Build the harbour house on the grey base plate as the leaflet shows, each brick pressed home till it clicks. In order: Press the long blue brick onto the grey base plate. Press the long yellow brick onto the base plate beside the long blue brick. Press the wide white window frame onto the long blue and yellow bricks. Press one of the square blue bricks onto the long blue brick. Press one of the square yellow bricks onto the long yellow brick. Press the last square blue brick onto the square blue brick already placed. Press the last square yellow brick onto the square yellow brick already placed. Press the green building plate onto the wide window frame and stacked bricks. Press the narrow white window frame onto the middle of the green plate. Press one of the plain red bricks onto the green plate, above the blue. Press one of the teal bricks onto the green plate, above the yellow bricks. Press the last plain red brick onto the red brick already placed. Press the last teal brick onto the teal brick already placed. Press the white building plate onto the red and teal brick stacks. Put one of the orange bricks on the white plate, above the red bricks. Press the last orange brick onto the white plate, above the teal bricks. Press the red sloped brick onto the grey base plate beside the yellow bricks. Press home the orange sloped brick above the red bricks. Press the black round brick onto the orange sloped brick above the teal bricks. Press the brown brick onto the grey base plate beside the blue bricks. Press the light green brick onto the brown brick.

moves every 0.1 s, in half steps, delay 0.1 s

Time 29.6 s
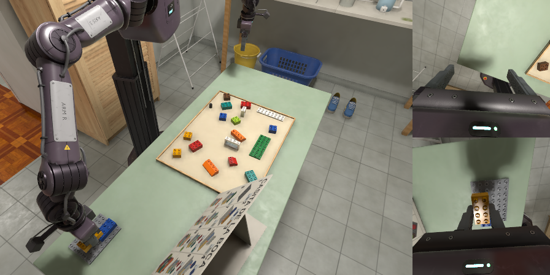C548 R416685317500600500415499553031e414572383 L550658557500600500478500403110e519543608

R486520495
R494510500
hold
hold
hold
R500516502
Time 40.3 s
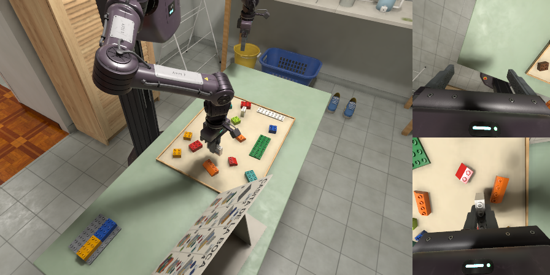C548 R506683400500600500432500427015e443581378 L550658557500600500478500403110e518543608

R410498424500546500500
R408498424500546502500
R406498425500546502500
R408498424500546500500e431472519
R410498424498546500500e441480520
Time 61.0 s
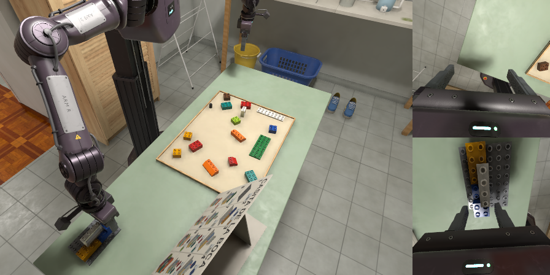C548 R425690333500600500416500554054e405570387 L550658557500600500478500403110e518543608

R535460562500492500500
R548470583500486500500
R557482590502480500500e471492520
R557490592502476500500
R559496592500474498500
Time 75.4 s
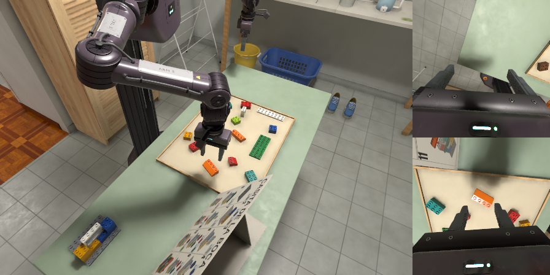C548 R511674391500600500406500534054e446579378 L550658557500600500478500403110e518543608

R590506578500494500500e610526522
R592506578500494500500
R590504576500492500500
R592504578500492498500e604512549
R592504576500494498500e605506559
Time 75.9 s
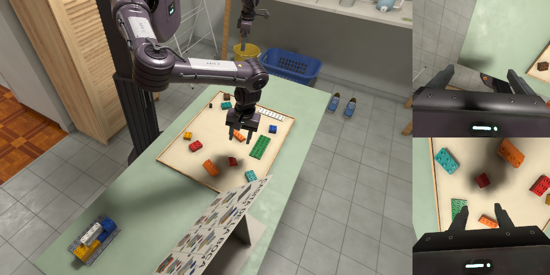C548 R537676412499600500404499528054e475585387 L551658557500600500478500403110e518543608

R590506576500496500500e601498569
R588508574500496500500e598496579
R587510570500496498500
R577516565
R564522556500498498500
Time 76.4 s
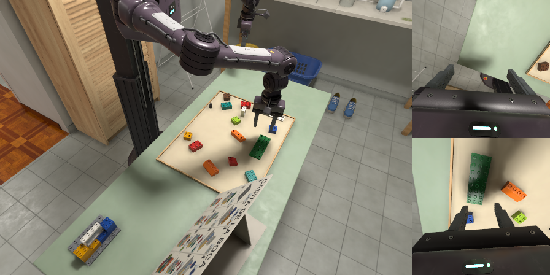C548 R561679430499600500403499524054e496585404 L551658558500600500478500403110e518543608

R549526543
R536528529
R519526517
R509520507
R500512502
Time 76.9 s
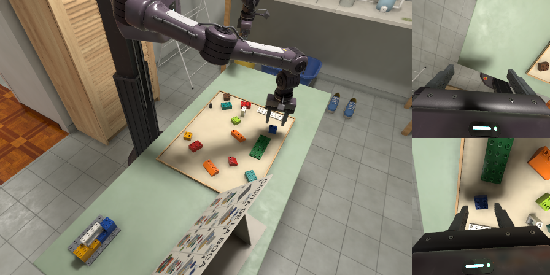C548 R574687441500600500403500523054e508590424 L551658558500600500478500403110e518543608

hold
hold
hold
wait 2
R496498496
R494498494
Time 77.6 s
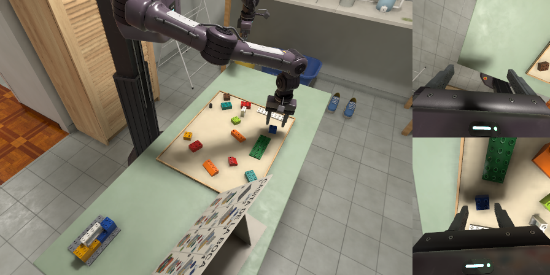C548 R575688441500600500403500523054e508590424 L551658558500600500478500403110e518543608

hold
hold
hold
R494510502
R492522505
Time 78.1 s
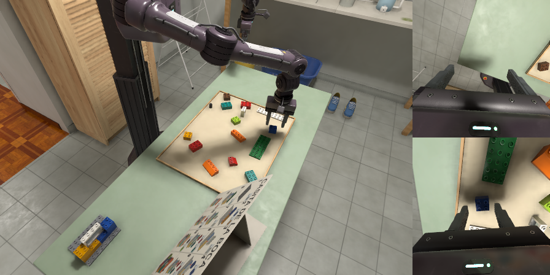C548 R574688441500600500403500523054e508590423 L550658558500600500478500403110e518543608

R494528502
R496528498
R496522498
R498510500
R496504500
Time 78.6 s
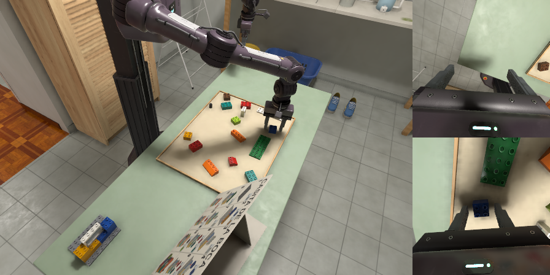C548 R574695441500600500403500523054e508594427 L551658558500600500478500403110e518543608

hold
hold
hold
R496498498500502500460
R496498498500500500460
R496498500500500500460
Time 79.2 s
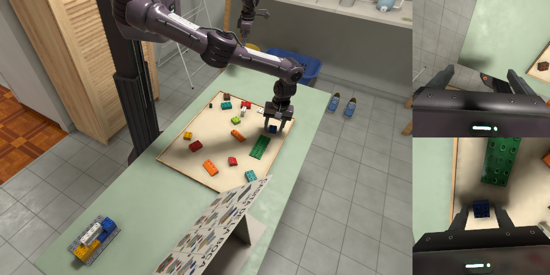C548 R574696441500600500403500524054e508595427 L551658558500600500478500403110e518543608

hold
hold
R494498498500500500460
R494498498500500500469
R496498498
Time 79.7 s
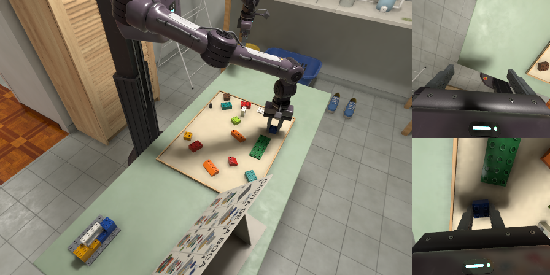C548 R574696441500600500403500524031e508595427 L551658558500600500478500403110e518543608

R494488496
R487468493
R468458478
R439458458
R417466440502502500500e443476400
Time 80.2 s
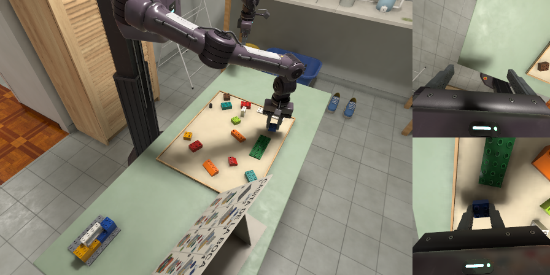C548 R571690439500600499403500524031e505592419 L551658558500600500478500403110e518543608

R405474429502504500500
R398482427500504502500
R396486427500506502500
R397488429500508502500
R399488429500508500500
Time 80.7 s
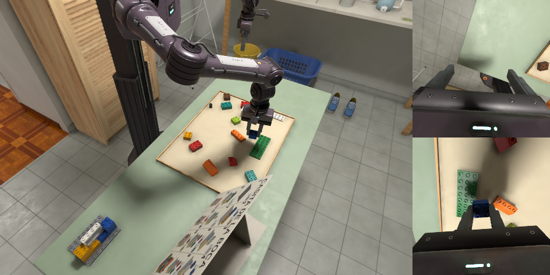C548 R546684420500600500404500528031e483586392 L550658557500600500478500403110e518543608

R398490427500508500500
R398490425500508502500
R398490427500508502500
R399490429500508500500
R398490427500506500500
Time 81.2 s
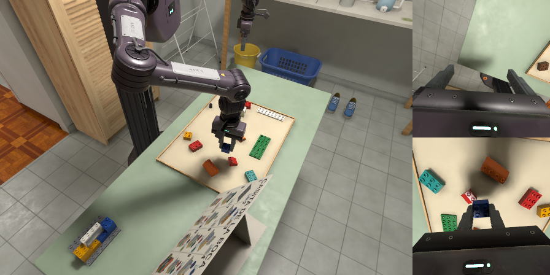C548 R517681400500600500406500535031e453581379 L550658557500600500478500403110e518543608

R398490427500506500500
R399490429500508500500
R399490429500508500500
R399490429500508502500
R401488429500508500500e420482524
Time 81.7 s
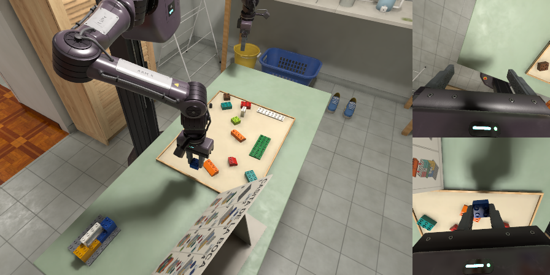C548 R489678380500600500409500542031e424574380 L550658557500600500478500403110e518543608

R399488429500508500500e424484528
R399488429500508500500e434484529
R400490427500508500500
R398492427498508500500
R401490429498508500500
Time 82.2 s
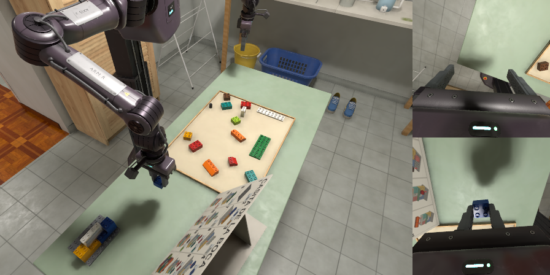C548 R458676357500600500413500549031e402567389 L550658557500600500478500403110e518543608

R401492431500506500500
R407496435500504500500e487494509
R416498442e492500505
R428502451498502502500e502504498
R443508460
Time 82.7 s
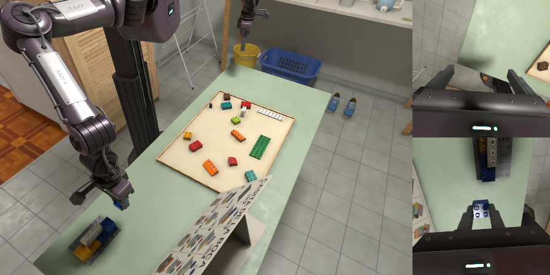C548 R433675339500600500415500553031e398565391 L550658557500600500478500403110e519543607

R460512473
R475516484
R485512493
R494504498
R498500502500500498500
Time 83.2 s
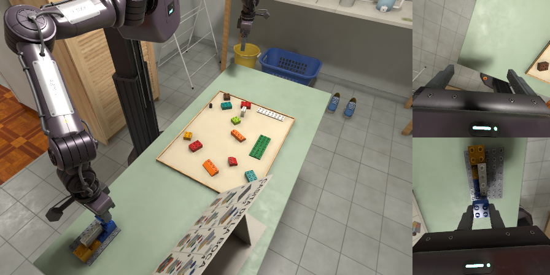C548 R424679333499600500415499553031e400566390 L550658557500600500478500403110e519543607

hold
hold
hold
hold
R502498506
hold
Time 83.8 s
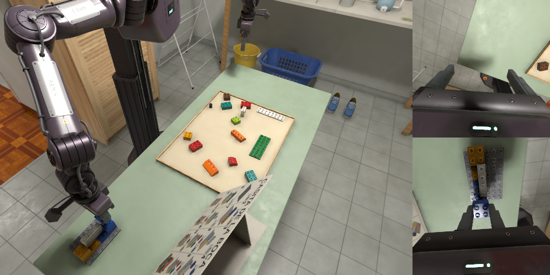C548 R425679333500600500415500553031e400566390 L550658557500600500478500403110e519543607

R500498504
hold
hold
R498516498
R498532496
R498526498
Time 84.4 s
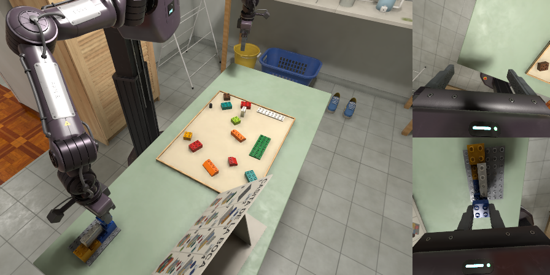C548 R425683333500600500415500553031e402568389 L550658557500600500478500403110e519543607

R496514498
R496506500
R496502502
R496502502
R498504500
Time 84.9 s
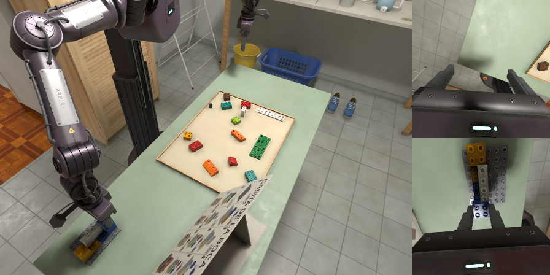C548 R424685332500600500415500553031e404568388 L550658557500600500478500403110e519543607

R498508500
R500510502
R500516502
R500520502
R500516502
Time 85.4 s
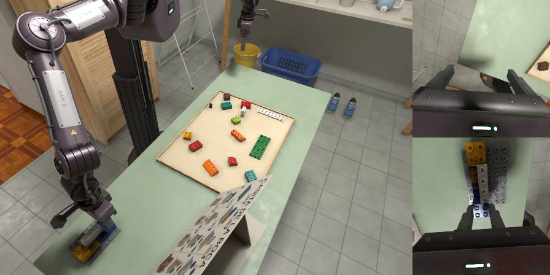C548 R424687332500600500416500554031e405569387 L550658558500600500478500403110e519543607

hold
R498508502
R498502502
R498500502
hold
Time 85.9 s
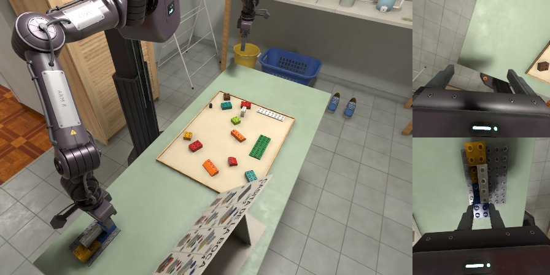C548 R424687332500600500416500554031e404569387 L550658557500600500478500403110e519543607

hold
R500500504500500500523
hold
hold
hold
R498498502
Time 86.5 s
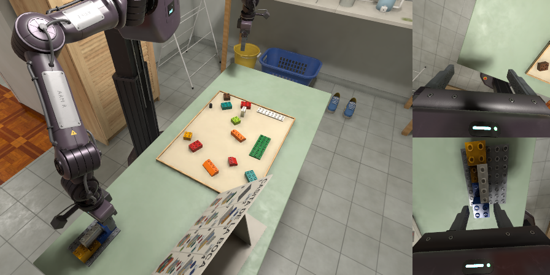C548 R425687332500600500416500554054e404569387 L550658557500600500478500403110e519543607

hold
R498494502
R500478506
R505460514
R519456541
R537464569500496500500e462486527
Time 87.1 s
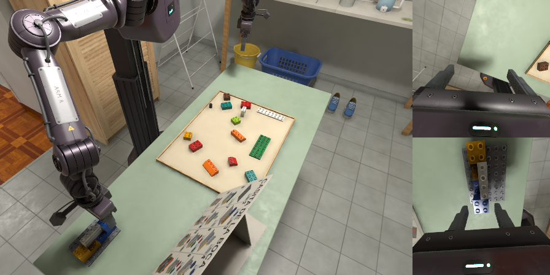C548 R425683333500600500416500554054e402567389 L550658557500600500478500403110e519543607

R548478587500494500500e464492527
R553488594500492500500e475494520
R553496596502490500500e483498513
R553500596502488500500
R553504596500488500500
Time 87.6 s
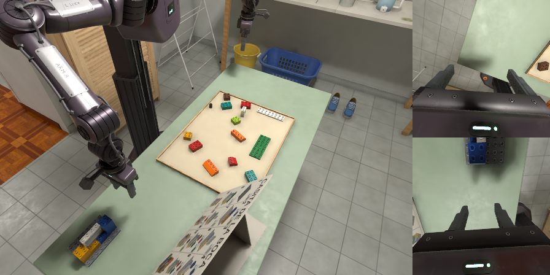C548 R440677359500600500412500547054e393564396 L550658557500600500478500403110e519543607

R553504596500488500500
R553504596502488500500e515508487
R553504596502488500500e521514482
R553506596500486500500e530516476
R551506597500486500500e542518469
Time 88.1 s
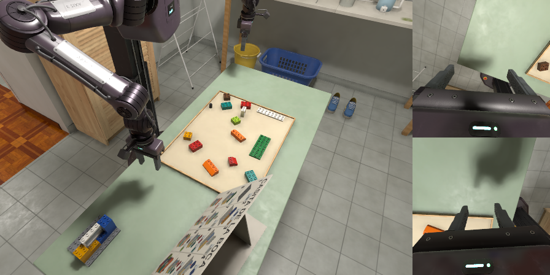C548 R456679385500600500407500536054e397566392 L550658557500600500478500403110e518543607

R553506594500488500500e554520464
R555506594500488498500e567522461
R553508596502488500500e583530460
R551508595502490500500
R548512587500492500500
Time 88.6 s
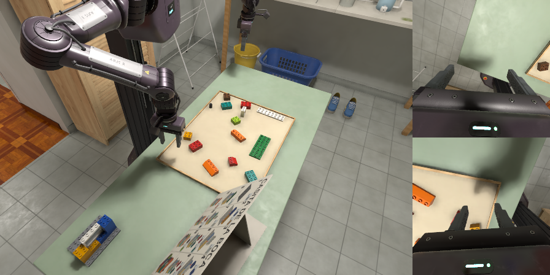C548 R469681409500600500403500526054e412571384 L550658557500600500478500403110e519543607

R544516579500494500500
R535516564
R526518548
R516520533
R507518518
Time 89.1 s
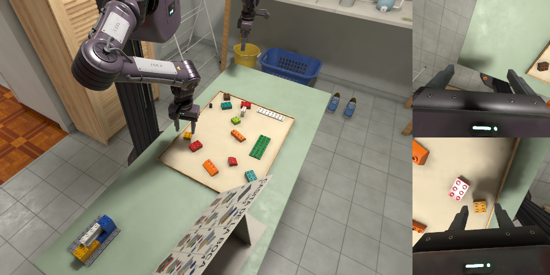C548 R481685428499600500402499521054e438580378 L551658557500600500478500403110e518543608

R500510506
R498502502
hold
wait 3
R498500498
hold
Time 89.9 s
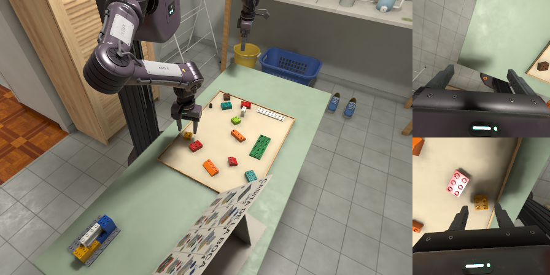C548 R482688431500600500402500521054e443582378 L550658557500600500478500403110e518543608

R498498498
hold
hold
R498512502500498500500
R498524502
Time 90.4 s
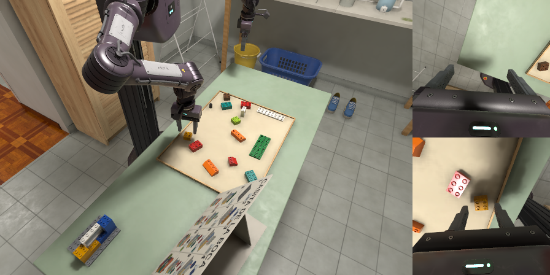C548 R482688430500600500402500521054e442582378 L550658557500600500478500403110e518543608

R498528500
R498528500
R500522500
R498512502
R498504502
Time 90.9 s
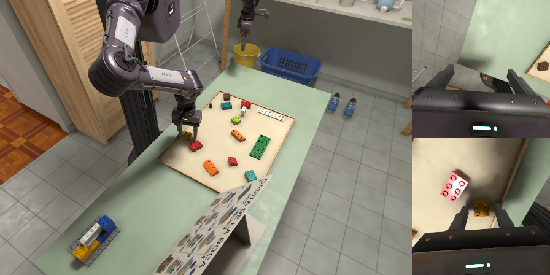C548 R482695430499600500402499521054e445585379 L550658557500600500478500403110e518543608

hold
R498500500
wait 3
R498498500500500500460
R498498500500500500460
R500498502500500498460
R500500502500500498460e510496501
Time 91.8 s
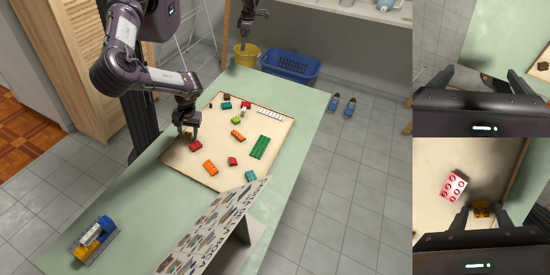C548 R482696430499600500402499521050e445585379 L550658557500600500478500403110e518543608

R498500500500500500465
hold
hold
hold
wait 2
R496478496
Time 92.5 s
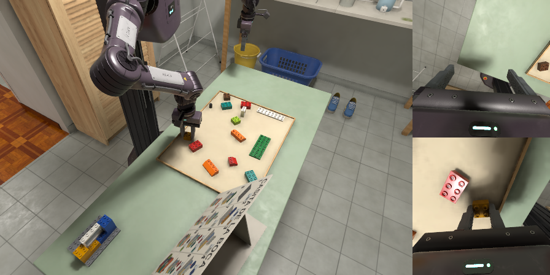C548 R482695430500600500402500521031e446584379 L550658557500600500478500403110e518543608

R489458489
R475450464
R459450435498502500500
R448458414500506500500
R439470402500508500500
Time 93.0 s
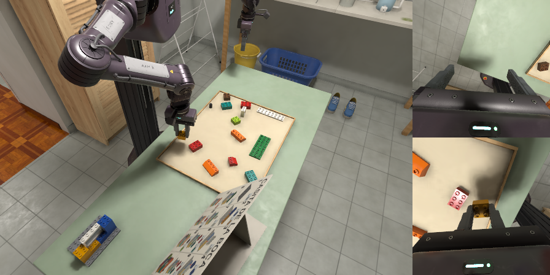C548 R474683417500600500403500523031e422574380 L550658557500600500478500403110e518543608

R436480396500510500500
R436486394500510500500e405472545
R438488394500510500500
R438488394498512500500
R434490394498512500500
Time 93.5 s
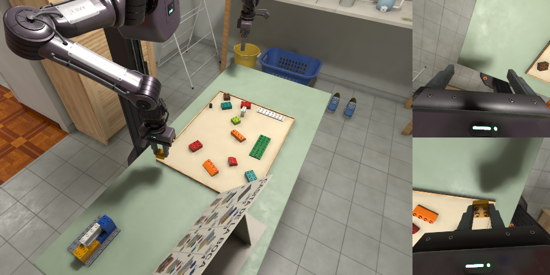C548 R459679390500600501405500531031e399567390 L550658557500600500478500403110e519543607

R436490396500512500500e470488524
R436488396500512500500e483496515
R436488396498510500500e494496506
R436490394498510500500e504496498
R438490396500512500500e509502491
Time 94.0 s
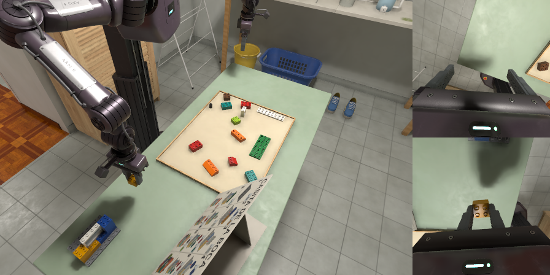C548 R441677361500600500409500541031e392563396 L550658557500600500478500403110e519543607

R438488396500512500500e521504482
R436490396498512500500e530508476
R436492398498510500500e538512471
R439494400498508502500e548516466
R445496408498506502500e554522464
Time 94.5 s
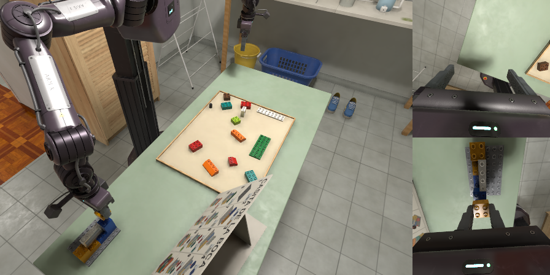C548 R422675329500600501414500551031e401566389 L550658557500600500478500403110e519543607

R450502419498506500500
R459506435
R468508450
R478512468
R487514483
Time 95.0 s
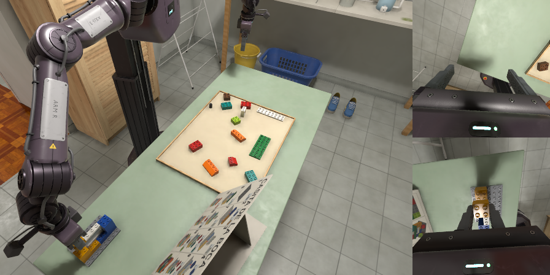C548 R412677312500600501415500553031e414572383 L550658557500600500478500403110e519543608

R494508494
hold
hold
hold
hold
hold
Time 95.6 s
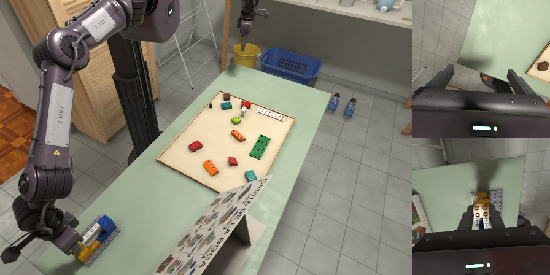C548 R411679311500600500415500553031e418574381 L550658557500600500478500403110e518543608

R498496506
hold
hold
hold
hold
R498502500
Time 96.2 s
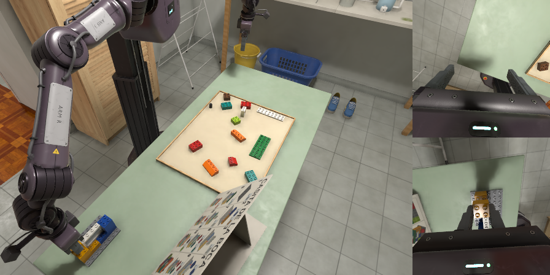C548 R411678311500600500415500553031e417574382 L550658557500600500478500403110e519543608

R498508500
R500518502
R500526504
R500520506
R500512506
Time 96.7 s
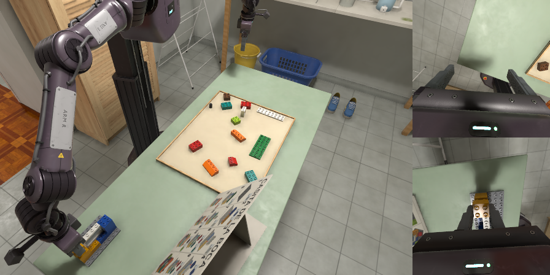C548 R411683311500600500415500553031e419575381 L550658557500600500478500403110e519543608

R500506506
R502504504e506496498
Re508496497
R498502504
R500506502
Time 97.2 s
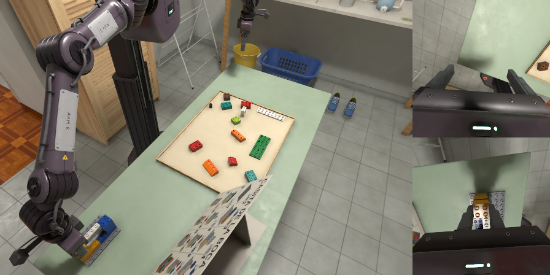C548 R412685312500600500415500553031e420575381 L550658557500600500478500403110e518543608

R498510502
R498516502
R498520502
hold
hold
